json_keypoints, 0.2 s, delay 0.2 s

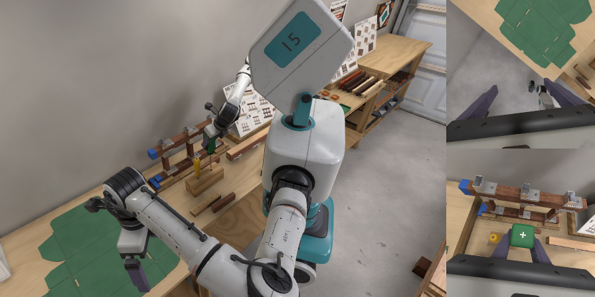R 442 -181 239, 45 -23 -86, -46 -89 0, 42. L 346 455 383, 0 0 -100, 33 -94 0, 128. Base. Camera 63 718 1020, 25 -72 -64, -95 -32 -1
{"right": {"points": [388.3, -153.0, 342.4, 456.7, -153.4, 239.0, 428.0, -208.2, 238.8]}, "left": {"points": [345.8, 454.8, 503.0, 370.7, 385.4, 382.8, 321.3, 524.9, 383.1]}, "base": [0.0, 0.0, 0.000]}

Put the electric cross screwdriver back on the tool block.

{"right": {"points": [388.6, -152.9, 325.5, 454.7, -157.8, 222.1, 430.8, -203.7, 222.0]}, "left": {"points": [345.5, 454.6, 503.2, 370.4, 385.2, 383.0, 321.0, 524.7, 383.3]}}
